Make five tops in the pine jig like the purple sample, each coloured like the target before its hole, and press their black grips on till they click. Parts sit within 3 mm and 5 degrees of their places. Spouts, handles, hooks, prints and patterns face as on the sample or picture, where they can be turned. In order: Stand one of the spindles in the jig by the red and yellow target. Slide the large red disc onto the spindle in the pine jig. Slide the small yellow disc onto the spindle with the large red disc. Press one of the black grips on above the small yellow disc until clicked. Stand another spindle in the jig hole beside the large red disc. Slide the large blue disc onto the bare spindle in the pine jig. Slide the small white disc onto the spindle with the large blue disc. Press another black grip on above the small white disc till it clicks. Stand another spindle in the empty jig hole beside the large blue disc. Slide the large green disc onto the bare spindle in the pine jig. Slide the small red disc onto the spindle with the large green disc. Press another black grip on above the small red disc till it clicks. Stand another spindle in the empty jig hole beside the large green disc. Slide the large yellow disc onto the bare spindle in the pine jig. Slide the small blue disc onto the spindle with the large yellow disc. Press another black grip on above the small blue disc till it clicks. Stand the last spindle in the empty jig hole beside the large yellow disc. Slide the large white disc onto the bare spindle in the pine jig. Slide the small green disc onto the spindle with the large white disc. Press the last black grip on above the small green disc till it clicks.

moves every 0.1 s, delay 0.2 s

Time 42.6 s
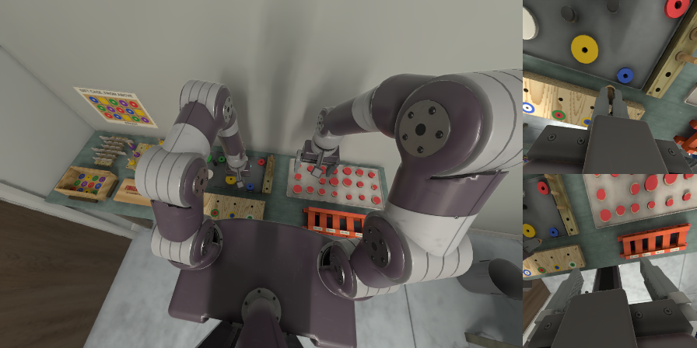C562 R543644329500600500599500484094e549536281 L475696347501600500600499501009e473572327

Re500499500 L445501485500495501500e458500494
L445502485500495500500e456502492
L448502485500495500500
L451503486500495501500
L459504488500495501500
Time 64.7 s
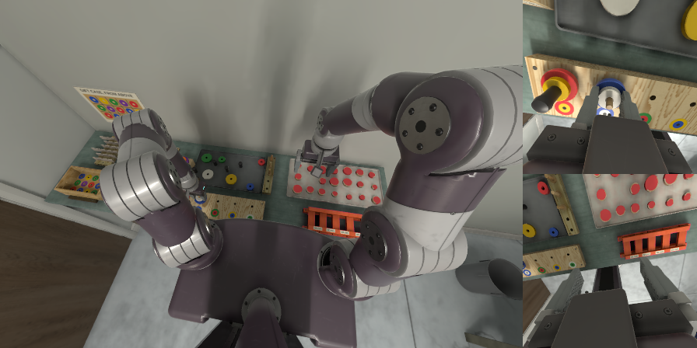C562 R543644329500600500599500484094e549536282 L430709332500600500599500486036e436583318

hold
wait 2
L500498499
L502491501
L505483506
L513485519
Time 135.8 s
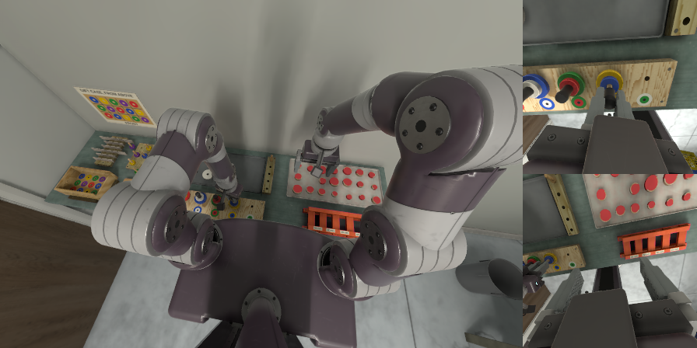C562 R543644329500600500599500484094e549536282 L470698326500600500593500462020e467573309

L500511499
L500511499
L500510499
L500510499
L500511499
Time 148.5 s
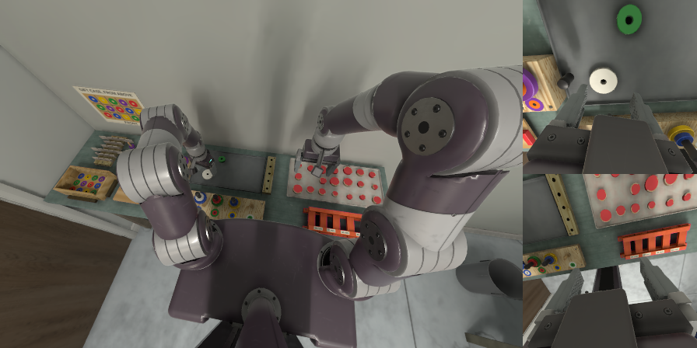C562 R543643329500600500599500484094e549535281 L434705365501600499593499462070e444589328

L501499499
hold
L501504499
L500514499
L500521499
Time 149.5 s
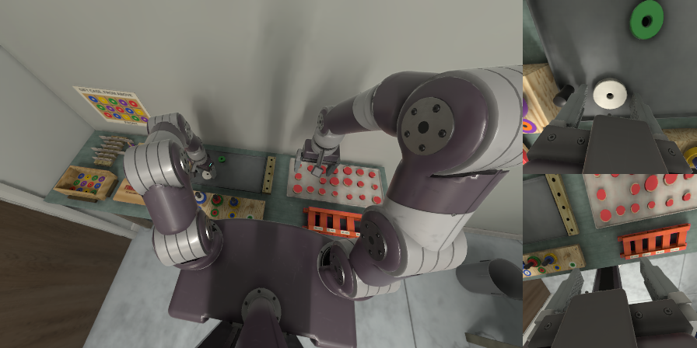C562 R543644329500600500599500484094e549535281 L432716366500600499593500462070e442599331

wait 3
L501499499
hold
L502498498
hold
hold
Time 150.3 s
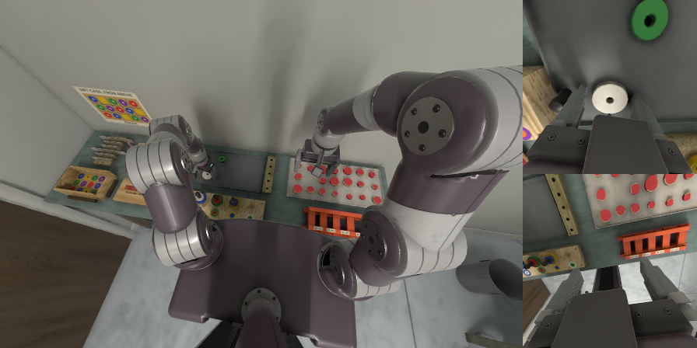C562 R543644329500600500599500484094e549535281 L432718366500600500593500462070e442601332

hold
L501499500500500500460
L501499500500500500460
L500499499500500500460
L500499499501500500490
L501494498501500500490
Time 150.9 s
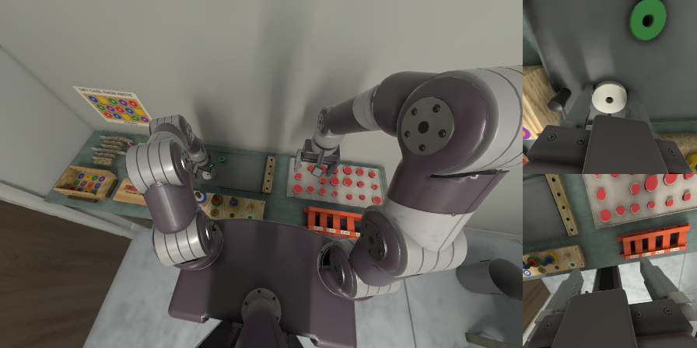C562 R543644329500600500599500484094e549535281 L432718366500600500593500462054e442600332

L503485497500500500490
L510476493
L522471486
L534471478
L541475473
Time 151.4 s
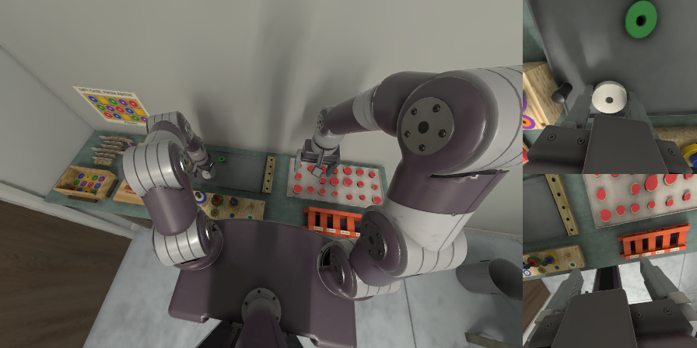C562 R543644329500600500599500484094e549535281 L434713365500600501593500462053e443595330

L545481470
L547485469
Re500499500 L548488469e530484481
L548490469
L548492469
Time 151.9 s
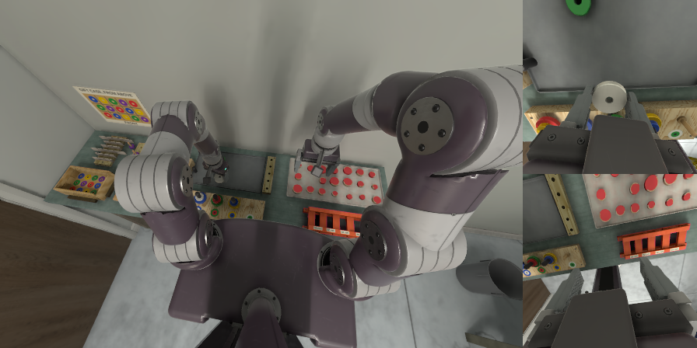C562 R543644329500600500599500484094e549535281 L455701352499600501593501462053e457580323

L548493468
L546494470
L544496471
L536497475
L528498481
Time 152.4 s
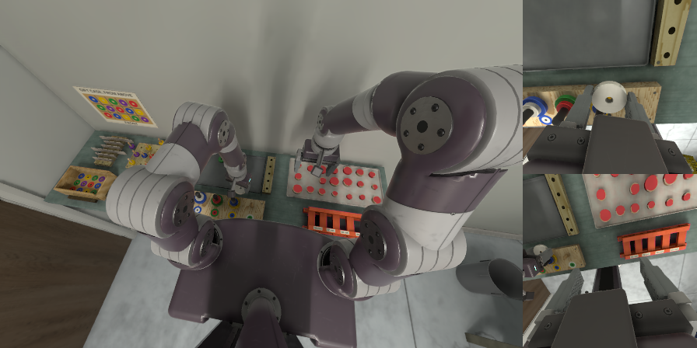C562 R543644329500600500599500484094e549535281 L482697336499600501593501462053e476574312

L517499488
L508499495
L502499498500500500500
hold
hold
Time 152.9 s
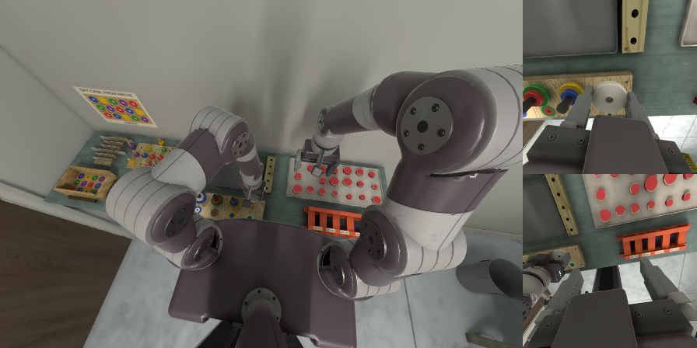C562 R543644329500600500599500484094e548535281 L493696329500600500593500462053e481573309

hold
hold
hold
L499500500
hold
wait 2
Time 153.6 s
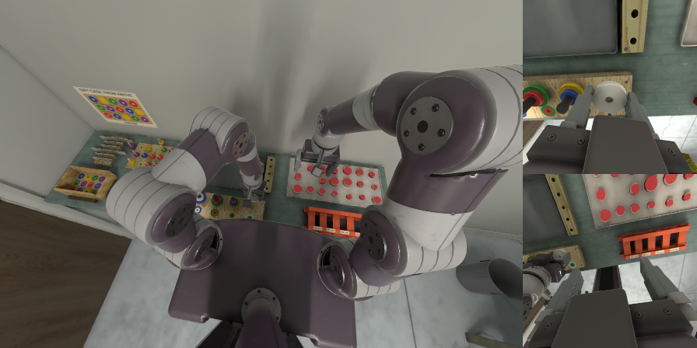C562 R543644329500600500599500484094e549535281 L493696329500600500593500462053e481573309

L497501492
L494503486
L493504484
L494505487
L497506491
L499506496
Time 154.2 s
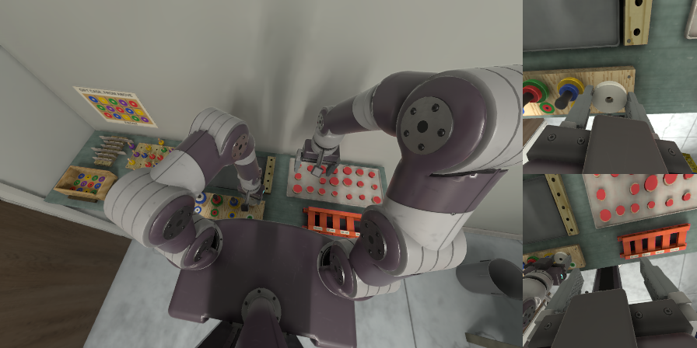C562 R543644329500600500599500484094e549535281 L491698325500600501593500462053e481573307

L500506499
L500507500
Re500499500 L500510499e501511501
L499514499
L500517499
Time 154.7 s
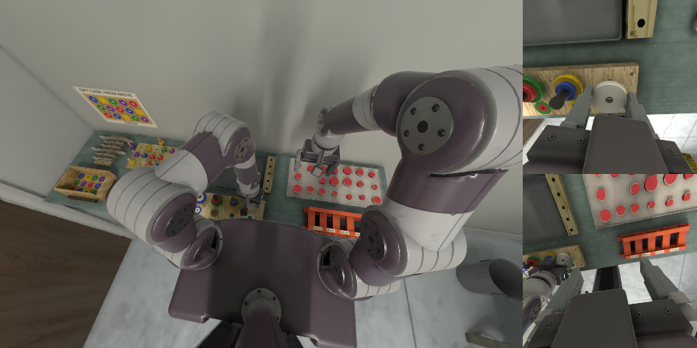C562 R543644329500600500599500484094e549535281 L490702323500600500593500462053e482578308

L500518499
L500514500
L500507499
L499502499
L500500499
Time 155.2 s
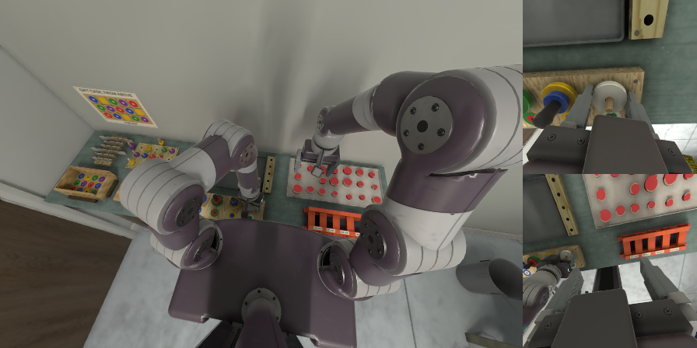C562 R543644329500600500599500484094e549535281 L490711323500600500593500462053e484585311

hold
hold
L500500499500500500513
hold
hold
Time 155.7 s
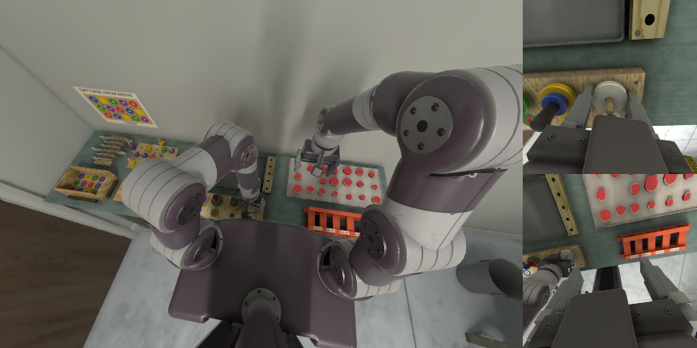C562 R543644329500600500599500484094e549535282 L490711323500600500593500462053e484585311

hold
L499497500
L499490500
L499481501
L493473509
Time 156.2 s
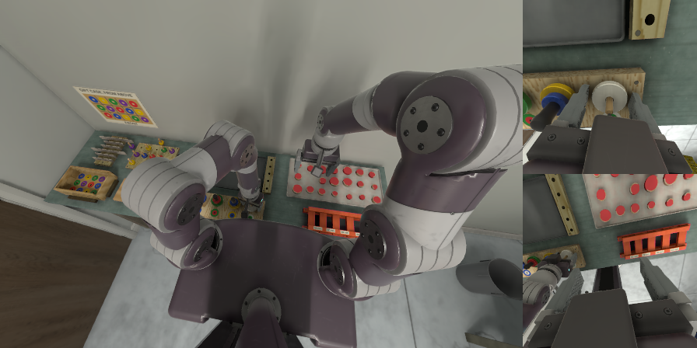C562 R543644329500600500599500484094e549535281 L490710323500600500593500462066e484585311

L486470520
L479476532
L474486542500500500485
L470494546
L469498548500500501500
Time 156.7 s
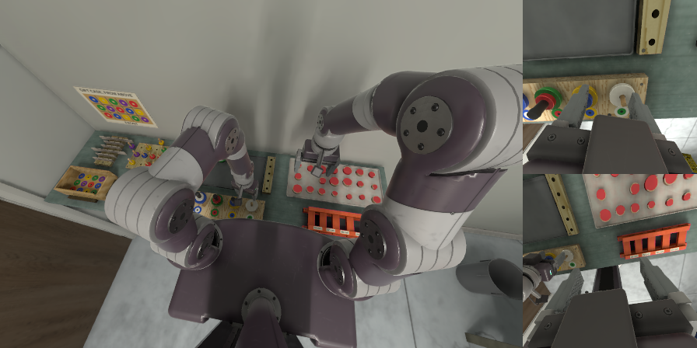C562 R543644329500600500599500484094e549535282 L484698334501600500593500462066e476575311

L469502548
L470504547
L470506546
L470507546
L470509546
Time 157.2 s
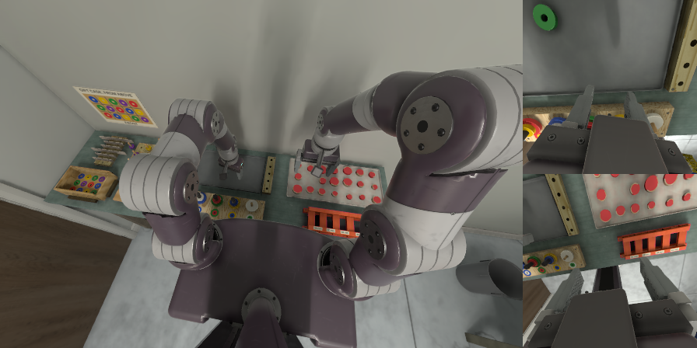C562 R543644329500600500599500484094e549535281 L468698358500600499593499462051e465579323

L470510546
L472512543
L475512538
L481510530
L487507521
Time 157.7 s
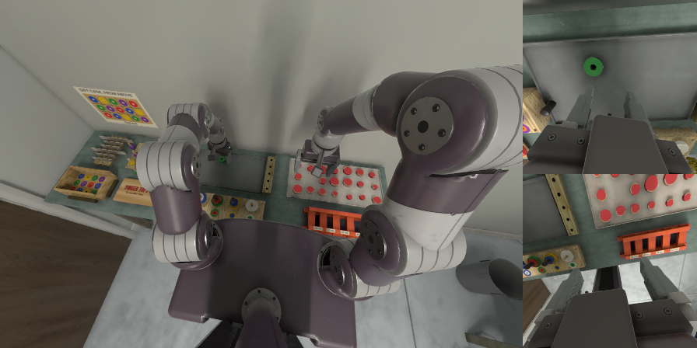C562 R543644329500600500599500484094e549535281 L451704383500600499593500462051e454595336

L493504511
hold
hold
hold
hold
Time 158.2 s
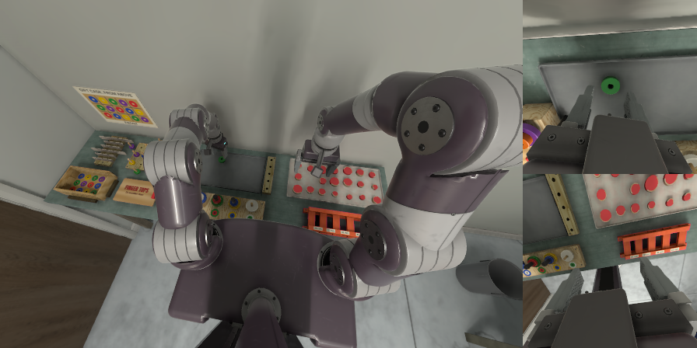C562 R543644329500600500599500484094e549535281 L447707389500600500593500462051e452601339

L500508499
L501518498
L501523498
L500522498
L500516499
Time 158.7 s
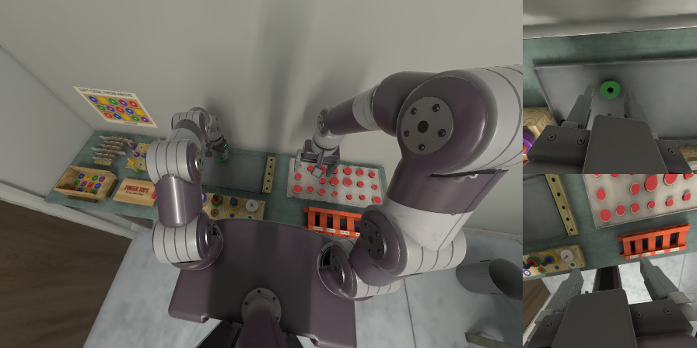C562 R543644329500600500599500484094e549535281 L447712389500600500593500462051e452604340

L500509499
hold
hold
L501499499
hold
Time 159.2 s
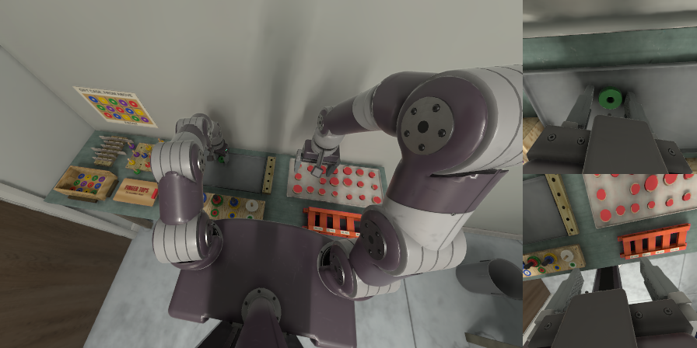C562 R543644329500600500599500484094e549535281 L447718389500600500593500462051e452610340

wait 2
L500499499500500500460
L500499499500500500460
L500499499500500500460
L500499499500500500490
L501494498500500500490
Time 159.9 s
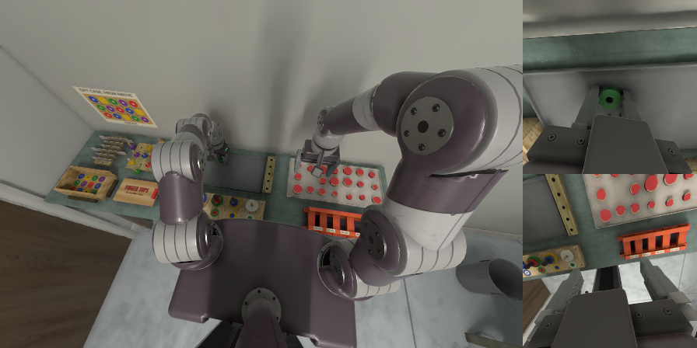C562 R543644329500600500599500484094e549535281 L447718389500600500593500462036e452610340

L502486496500500500490
L507477490500501500500
L514472479500504500500
L522472469500507500500
L527476461499509500500e516466479
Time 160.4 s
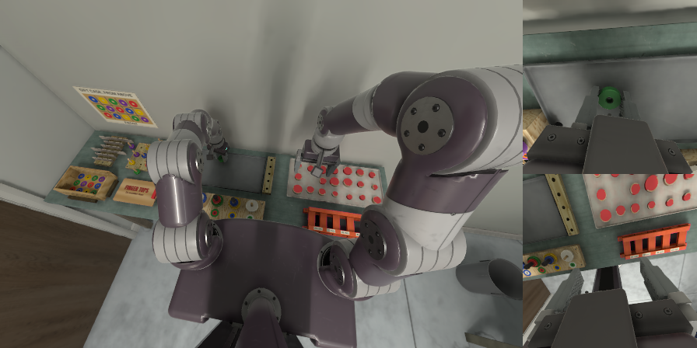C562 R543644329500600500599500484094e549535281 L449712386500600501592501461036e453605339

L530481457499510500500
L531486456499510499500
L531489456499510499500
L531490455499511500500
L531491455499511500500
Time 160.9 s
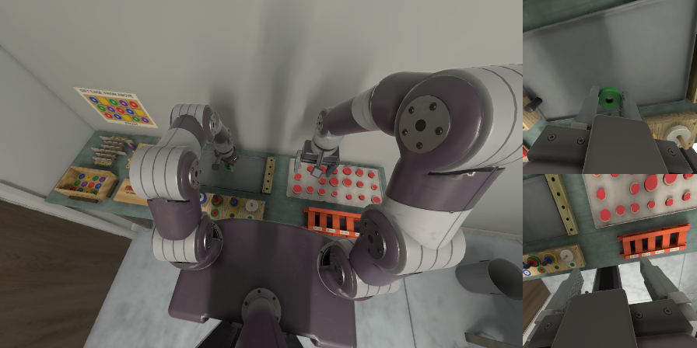C562 R543645329500600500599500484094e549536282 L465702364500600501584501445036e463585326

L531492454499511499500
L531494455499510499500
L531495455499510500500
L530496457499510500500
L528496459499511499500
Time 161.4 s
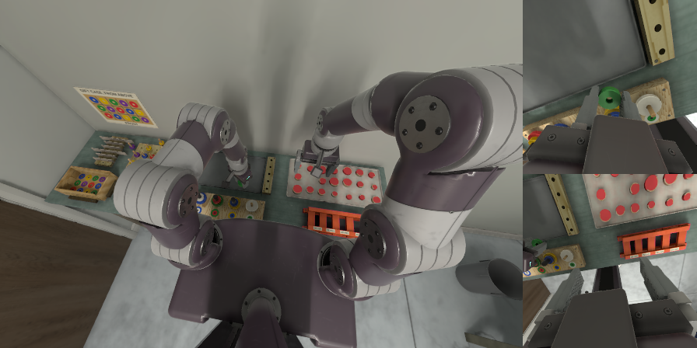C562 R543644329500600500599500484094e549536282 L480698344500600501573501432036e472578317

L523497465499510499500
L517498474499508499500
L511499483499505499500
hold
L502500498500501500500
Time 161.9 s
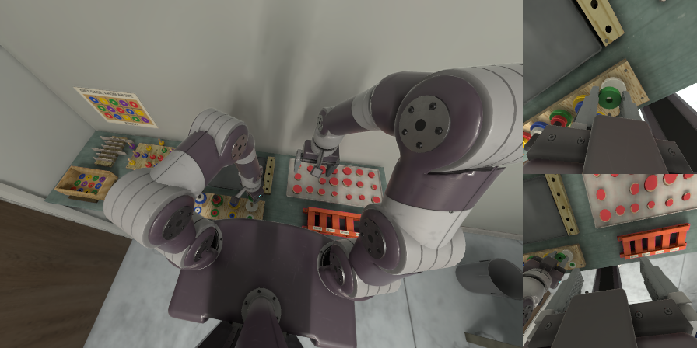C562 R543644329500600500599500484094e548536282 L493697326500600500561500421036e481574308

hold
L500499499
hold
L498500497
L495502495
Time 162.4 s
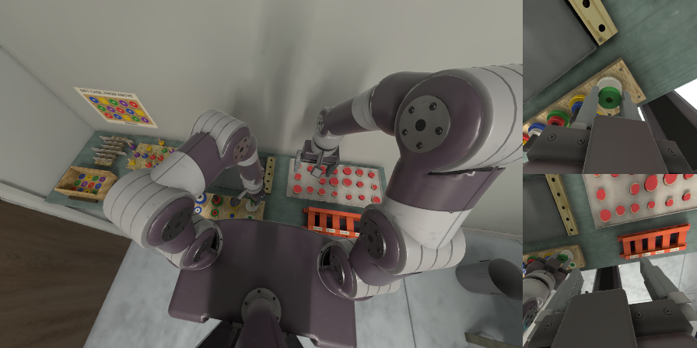C562 R543645329500600500599500484094e549536282 L493697325500600500560500420036e482574307

L493504494
L493505493
L495505494
L498506497
L499506499
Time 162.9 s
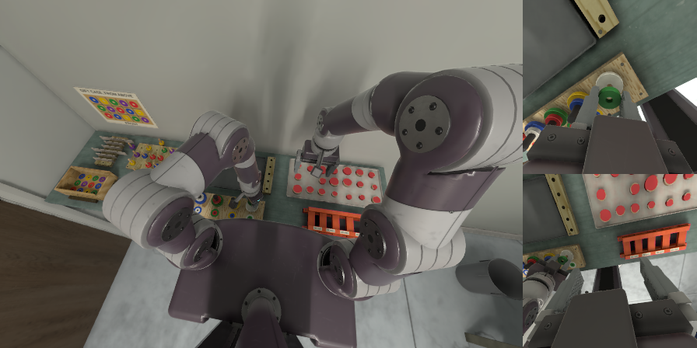C562 R543644329500600500599500484094e549536282 L491699323500600500560500420036e481575307

L500506499
L500509500
L500515499
Re501500500 L500517499e502516503
L500512499
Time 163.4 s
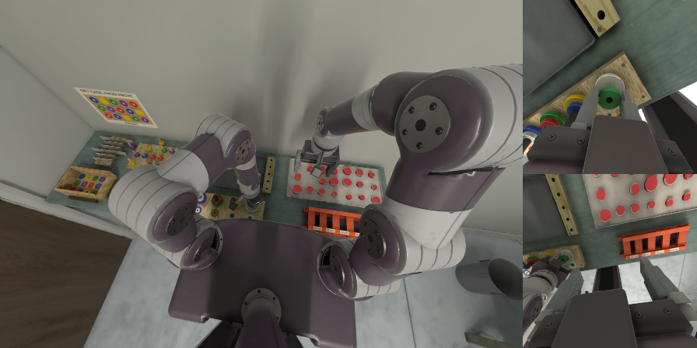C562 R543644329500600500599500484094e549536282 L491704323500600500560500420036e482578308

L499507499
hold
L500500499
hold
hold
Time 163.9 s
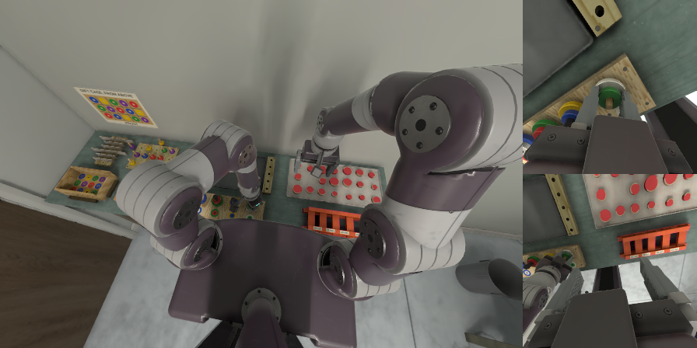C562 R543644329500600500599500484094e549535282 L491709323500600500560500420036e483583310

hold
L500499499500500500511
hold
hold
hold
L499494499
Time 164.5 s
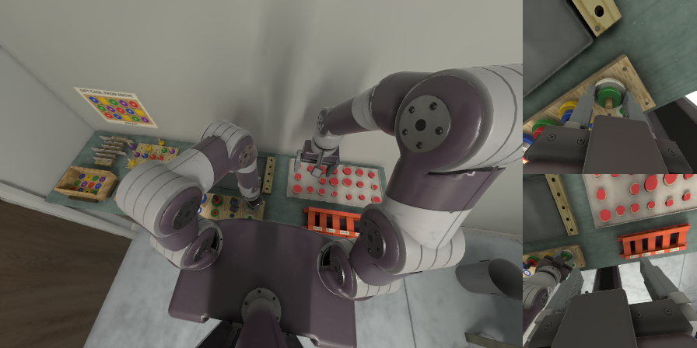C562 R543644329500600500599500484094e549536282 L491709323500600500560500420047e483583310

L499483500
L494473504500502500500
L484468510500504500500
L472471517500507500489
L462479524500510500500
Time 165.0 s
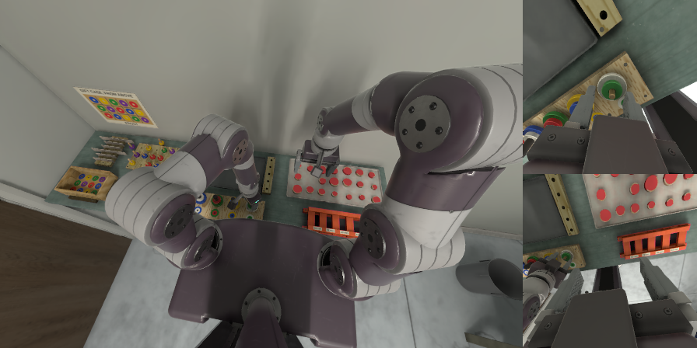C562 R543644329500600500599500484094e548536282 L487699325500600500557500418047e478575307

L456488528500512501500
L454494529500513501500
L453498530500513501500
L453502530500512501500
L453505529500512501500
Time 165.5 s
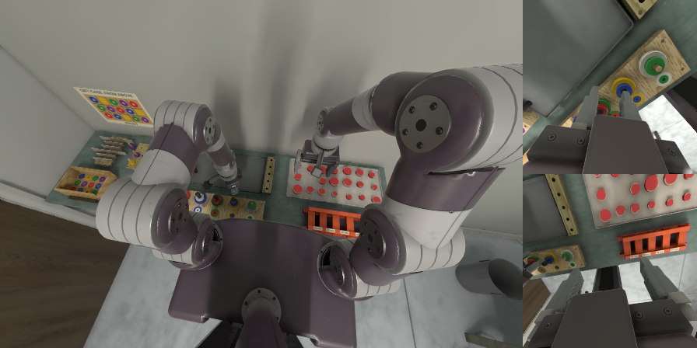C562 R543644329500600500599500484094e549535282 L468693337501600500541499409036e466570311

L454506529501512501500
L454508529501513501500
L453510530501513501500
L454512529501512501500
L455514529501512501500
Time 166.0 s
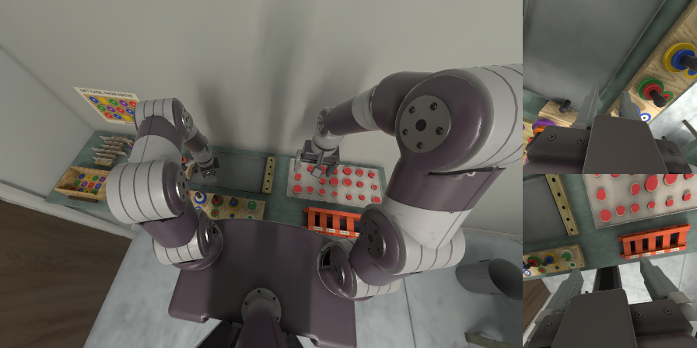C562 R543644329500600500599500484094e549535282 L443696353501600500519499402036e451576320

L457515527501512501500
L460516525501513501500
L466515521501512501500
L475512516501509501500
L485507509501506501500
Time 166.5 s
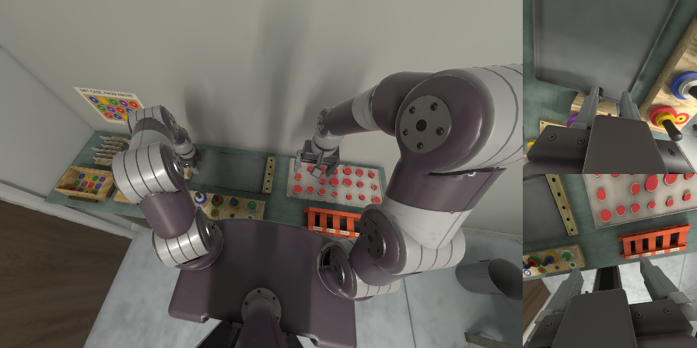C562 R543644329500600500599500484094e549535281 L421704367501600500497500400036e437589328

L494503503
hold
L500499499500500501500
hold
hold
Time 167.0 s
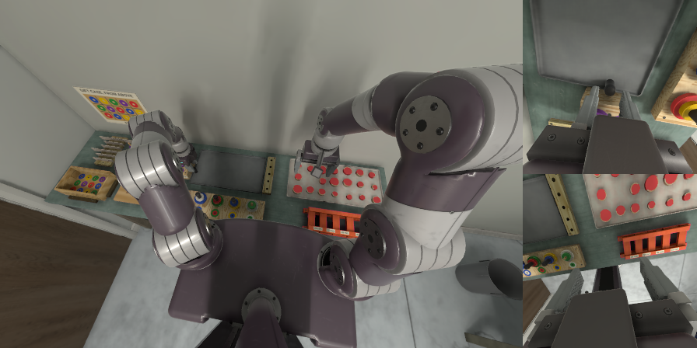C562 R543644329500600500599500484094e549535282 L415707371501600500490500401036e433596330

L503504499
L504509499
L504511499
L502511499
L501512498
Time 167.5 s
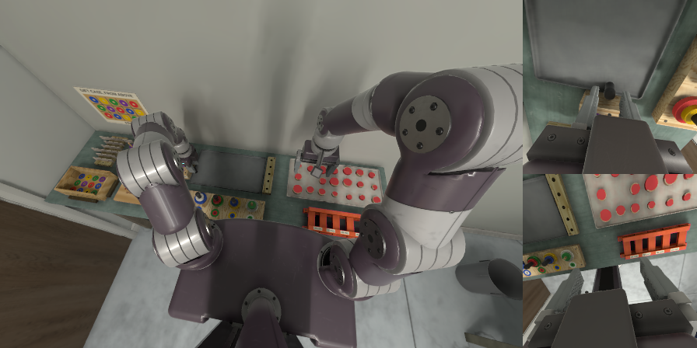C562 R543644329500600500599500484094e549535282 L416710371500600500490500401036e433598331

L500511499
L500507500
L501504499
L501501499
hold
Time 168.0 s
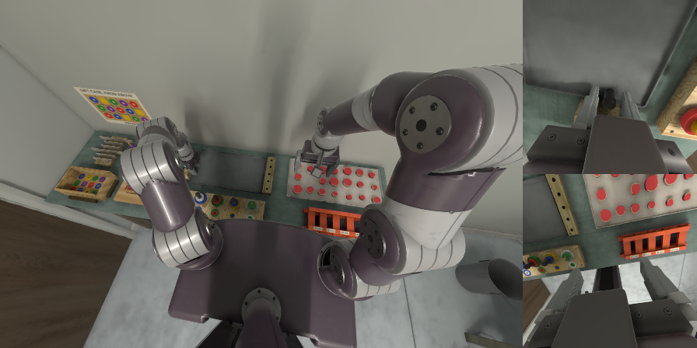C562 R543644329500600500599500484094e549535281 L416715371500600500490500401036e433602332

hold
hold
hold
L501498499
hold
hold
hold
L501499499500500500464
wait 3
